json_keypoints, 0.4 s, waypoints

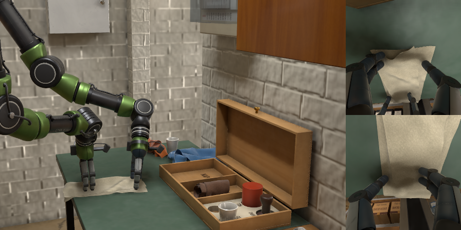R 352 60 18, 0 -2 -100, 0 -100 2, 63, tips 0 -41 145, 12 40 147, -12 40 146. L 514 14 20, -11 1 -99, -27 -96 2, 80, tips 0 49 146, 12 -47 147, -12 -50 148. Base. Camera 110 -1396 586, 35 91 -23, 93 -36 0
{"right": {"points": [351.9, 62.0, 137.7, 352.2, 101.3, 16.9, 352.2, 17.8, 18.5], "thumb": [0.0, -40.8, 145.4], "index": [11.5, 39.6, 146.8], "middle": [-11.5, 39.9, 146.4]}, "left": {"points": [527.8, 12.6, 139.6, 500.5, -34.3, 21.4, 527.8, 61.9, 19.3], "thumb": [0.0, 48.9, 145.6], "index": [11.5, -46.5, 147.4], "middle": [-11.5, -50.0, 148.3]}, "base": [0.0, 0.0, 0.000]}

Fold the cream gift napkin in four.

{"right": {"points": [352.1, 62.5, 137.0, 352.3, 101.6, 16.1, 352.3, 17.9, 18.0], "thumb": [0.0, -40.6, 145.5], "index": [11.5, 40.0, 146.8], "middle": [-11.5, 40.2, 146.4]}, "left": {"points": [527.1, 14.1, 136.9, 498.0, -38.2, 19.2, 528.2, 68.0, 16.3], "thumb": [0.0, 48.7, 145.6], "index": [11.5, -56.4, 148.4], "middle": [-11.5, -60.4, 148.4]}}
